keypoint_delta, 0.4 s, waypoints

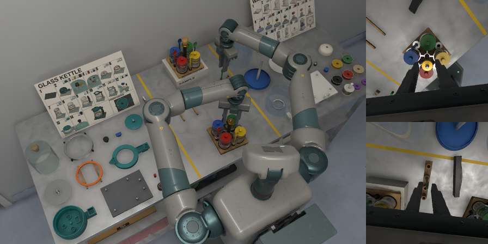R 199 1376 1148, 0 100 0, 48 0 -88, 24. L 213 1357 823, 0 100 -1, 99 0 -15, 44. Base. Camera 2291, 0 86 51, 100 0 0

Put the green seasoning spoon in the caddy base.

R501535500499501501499501501 L501499500 B500500500
